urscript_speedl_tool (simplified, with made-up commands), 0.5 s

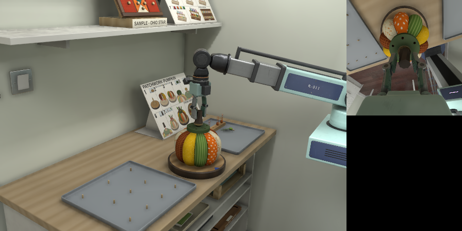R 114 428 1309, 0 100 0, 80 0 59, 37. Base. Camera 661, 1 32 95, 100 -2 0

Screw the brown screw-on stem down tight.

speedl(in_tool([0.000, 0.000, 0.000, 0.01, 0.00, -1.95]), a=5)
rq_move(156)
set_base([0.000, 0.000, 0.000])
